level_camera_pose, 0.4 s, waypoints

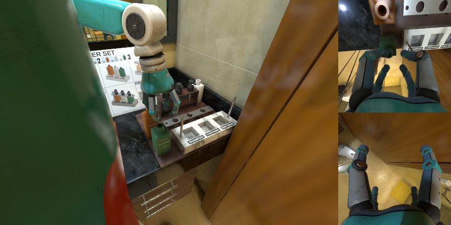R 368 -219 -372, 49 83 27, 47 1 -88, 126, tips 0 -73 123, 72 0 123, 0 72 123, -72 0 123. L -19 236 299, 13 99 -8, 35 2 94, 38, tips 0 26 123, 25 0 123, 0 -25 123, -25 0 123. Base. Head 58 38. Camera 406, 0 62 79, 100 0 0
R592445157549583527547501412126t500500500i500500500m500500500r500500500 L495559325513599492535502594038t500500500i500500500m500500500r500500500 B500500500 E500500

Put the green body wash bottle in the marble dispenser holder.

L493559321509599485530511595038t500499500
